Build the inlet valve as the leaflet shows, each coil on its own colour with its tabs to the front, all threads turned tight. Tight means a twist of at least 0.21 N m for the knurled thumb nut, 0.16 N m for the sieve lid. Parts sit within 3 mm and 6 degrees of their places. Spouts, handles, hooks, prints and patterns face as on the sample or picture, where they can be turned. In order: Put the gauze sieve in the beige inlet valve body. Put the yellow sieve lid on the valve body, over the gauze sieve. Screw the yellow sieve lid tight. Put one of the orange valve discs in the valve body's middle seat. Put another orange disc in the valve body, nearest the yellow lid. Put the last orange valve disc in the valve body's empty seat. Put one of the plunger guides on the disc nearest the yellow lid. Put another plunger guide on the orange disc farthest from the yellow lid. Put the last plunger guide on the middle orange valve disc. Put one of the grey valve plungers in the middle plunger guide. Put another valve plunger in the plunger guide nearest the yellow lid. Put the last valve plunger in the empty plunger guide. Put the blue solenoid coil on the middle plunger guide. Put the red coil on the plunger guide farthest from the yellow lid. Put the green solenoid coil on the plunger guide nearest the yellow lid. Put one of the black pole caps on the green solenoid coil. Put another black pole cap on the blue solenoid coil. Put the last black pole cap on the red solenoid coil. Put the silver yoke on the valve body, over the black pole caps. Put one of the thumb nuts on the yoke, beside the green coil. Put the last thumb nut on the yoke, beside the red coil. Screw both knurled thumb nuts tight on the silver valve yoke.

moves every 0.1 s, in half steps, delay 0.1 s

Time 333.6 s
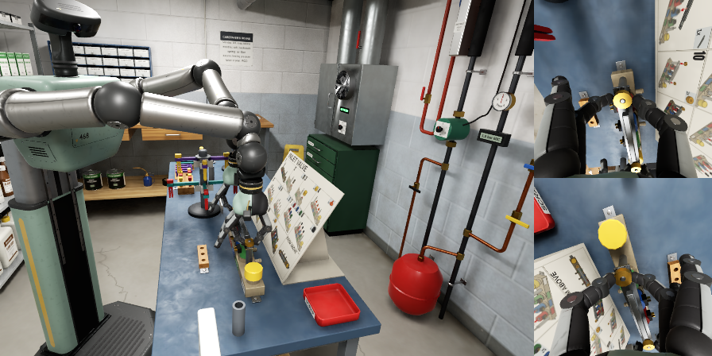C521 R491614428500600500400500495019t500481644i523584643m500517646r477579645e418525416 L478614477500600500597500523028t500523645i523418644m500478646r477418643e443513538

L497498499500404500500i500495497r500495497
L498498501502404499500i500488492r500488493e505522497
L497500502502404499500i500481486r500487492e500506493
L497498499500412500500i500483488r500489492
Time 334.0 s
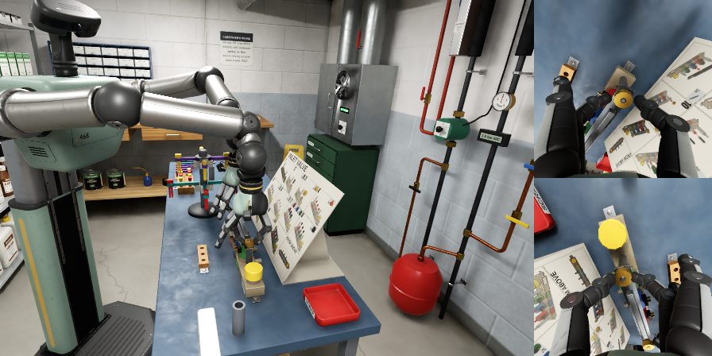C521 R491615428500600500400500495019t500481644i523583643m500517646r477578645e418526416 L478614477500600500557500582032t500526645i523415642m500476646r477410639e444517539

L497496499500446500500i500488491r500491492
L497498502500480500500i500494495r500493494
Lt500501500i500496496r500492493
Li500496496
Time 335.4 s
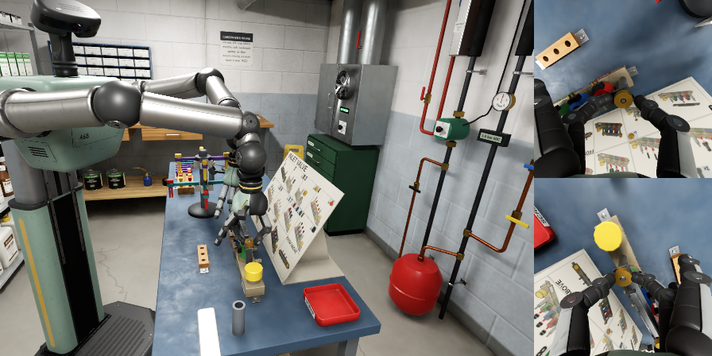C521 R491614428500600500401500515019t500481644i523583643m500517646r477578645e418526416 L478614477500600500527500596029t500525645i523397629m500478646r477400632e444518539

L496498500499550498500t500497499m500505498e495484492
L497500502500584500500t500490497i500503502m500516494r500500499
L498498501500598500500t500483493i500506505m500527488r500503502
L498498501500600500500t500481492i500506505m500528487r500505504
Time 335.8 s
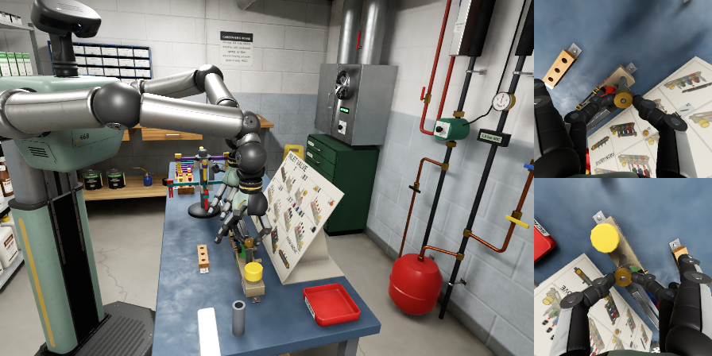C521 R491614428500600500402500521019t500481644i523583643m500518646r477578645e418526415 L478614477500600500560500580023t500522644i523398630m500481646r477401633e443515539

L497498502500602500500t500482493i500506505m500527488r500505504e490476480
L498498501500602500500t500483494i500506505m500525489r500503502
L498498501500602500500t500484494i500507505r500502501
L498498501500594500500i500507505m500524490r500502501e496496490
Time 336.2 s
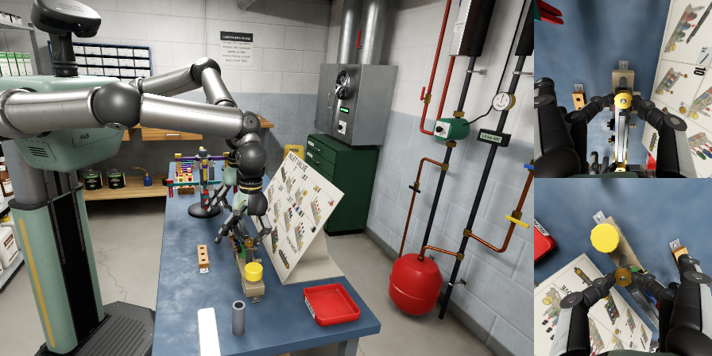C521 R491614428500600500402500521019t500481644i523583643m500518646r477578645e418526415 L478614477500600500600500506020t500520644i523406636m500482646r477409639e440508536

L498498501500560500500t500485495m500523490r500504502
Lt500486495i500505503r500505503
L497498502500502500500m500522491r500506503
Lt500487495m500521491r500505503
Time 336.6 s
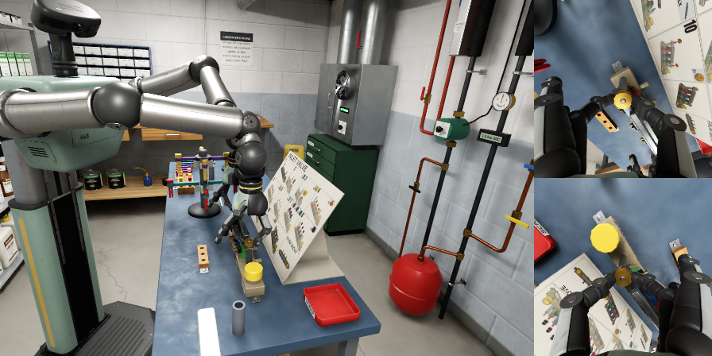C521 R491614428500600500402500521019t500481644i523583643m500518646r477578645e418526415 L478614477500600500596500470021t500520644i523414641m500482646r477415642e440508536

Li500503501m500521492r500504502
Li500503501m500520492r500504502
Lt500494498i500501500m500511497r500501500
L498498501500498500500t500500501i500498499m500501500r500498499
L498498501500490500500t500501500m500499500
L497498502500478500500
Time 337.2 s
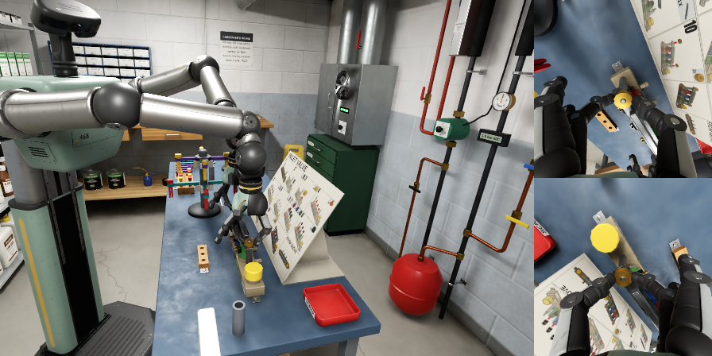C521 R491614428500600500402500521019t500481644i523583643m500518646r477578645e418526415 L478614477500600500596500471022t500521644i523416642m500481646r477419644e440508536

L497498502500454500500t500501499m500500499
L497498499499428498500m500499499
L497498499501410497500t500503500m500497500
L498498501502404499500
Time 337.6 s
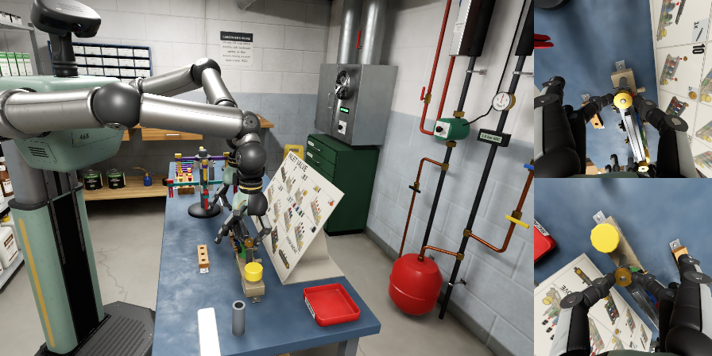C521 R491614428500600500402500521019t500481644i523583643m500518646r477578645e418526415 L478614477500600500600500505025t500523644i523414641m500480646r477416643e442511537

L497498499500404500500
L496498500500406500500i500494497r500494496e507524500
L497498502500404500500i500489493m500498500r500488492
L497498502499404498500i500488492r500487491e502508496
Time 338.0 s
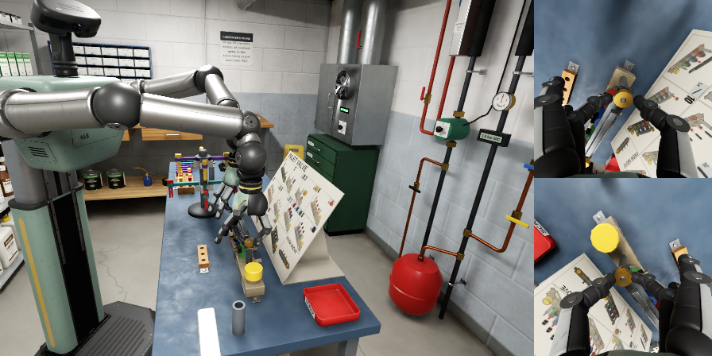C521 R491614428500600500402500521019t500481644i523583643m500518646r477578645e418526415 L478614477500600500571500570030t500525644i523413641m500477646r477416642e444516539

L498500501501426497500t500501500i500491492r500488492
L497498499500464500500t500501501i500493494r500491493
hold
L497498502500500500500i500497497
